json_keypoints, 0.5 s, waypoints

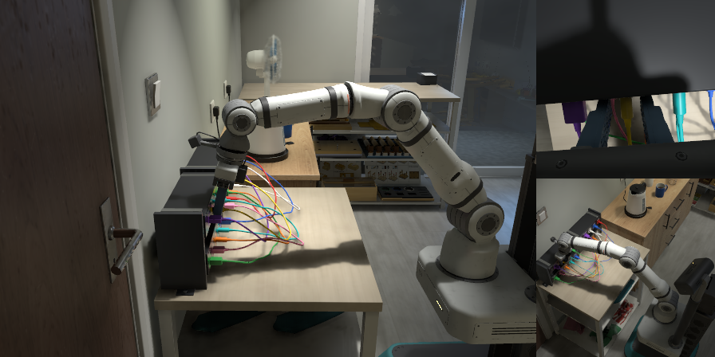R 736 112 153, 25 -2 -97, -5 -100 1, 29. Base. Camera 637 1154 624, -2 -93 -36, -100 2 -1
{"arm": {"points": [706.4, 113.9, 269.6, 737.3, 136.0, 153.2, 734.7, 87.4, 153.5]}, "base": [0.0, 0.0, 0.000]}

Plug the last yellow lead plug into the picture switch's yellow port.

{"arm": {"points": [694.5, 110.9, 289.1, 725.5, 133.6, 172.8, 722.9, 84.0, 173.0]}}
